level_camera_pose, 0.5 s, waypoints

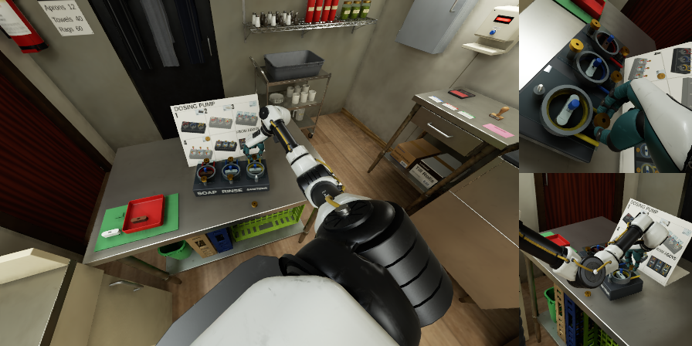R -24 576 583, 1 100 0, -100 1 -8, 18, tips 15 30 124, 24 63 125, 6 64 125, -10 40 60, -21 40 54. Base. Head -40 50. Camera 682, 0 77 64, 100 0 0
R494644396501600500400501492018t500500500i500500500m500500500r500500500l500500500 B500500500 E500500

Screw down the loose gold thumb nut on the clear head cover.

R494644396500600500437500577003t503526490i498489496m499486494r500501496l500500497
